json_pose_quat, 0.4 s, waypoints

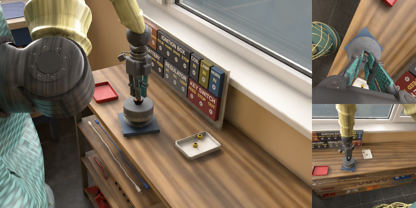R 652 -357 151, 0 1 -100, 69 -73 0, 15. Base. Camera -564 -397 898, 84 -2 -55, -1 -100 2
{"arm": {"position": [0.652, -0.357, 0.151], "rotation": [0.002, -0.930, -0.369, -0.002], "gripper": 0.015}, "base": [0.000, 0.000, 0.000]}

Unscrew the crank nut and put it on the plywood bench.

{"arm": {"position": [0.652, -0.358, 0.152], "rotation": [0.002, -0.679, -0.734, -0.002], "gripper": 0.000}}
